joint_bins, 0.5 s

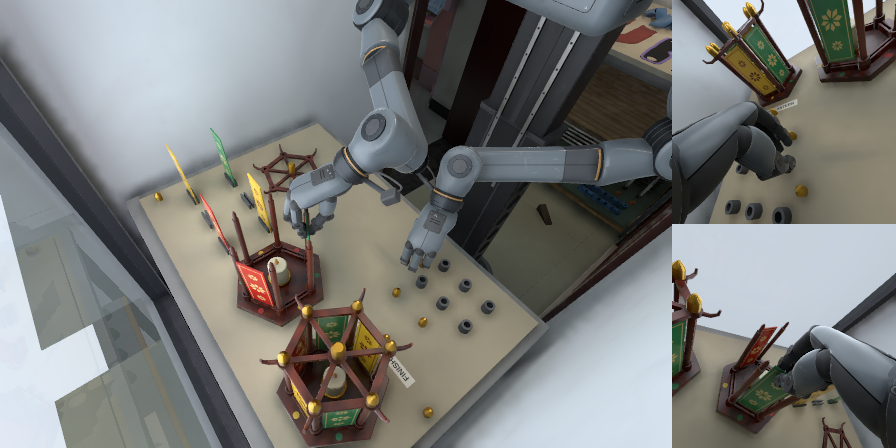R joints 40 8 -63 69 -6 -81 98, 618 18 217, 14 -1 -99, 87 -47 13, 0, tips 17 39 123, 24 53 125, 6 53 124, -14 42 57. L joints -1 27 -55 96 -24 -70 92, 421 131 86, -1 0 -100, -90 -43 1, 13, tips 16 -32 123, 25 -62 124, 6 -62 125, -13 -40 66. Torso joints 898. Base. Camera 827 353 748, -39 -47 -79, -80 60 4

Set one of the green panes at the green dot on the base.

128 128 128 127 128 129 128 0 128 128 128 128 128 128 128 128 128 128 128 128 128 128 128 128 128 128 128 36 128 128 128 128 128 128 128 128 128 128 128 128 128 128 128 128
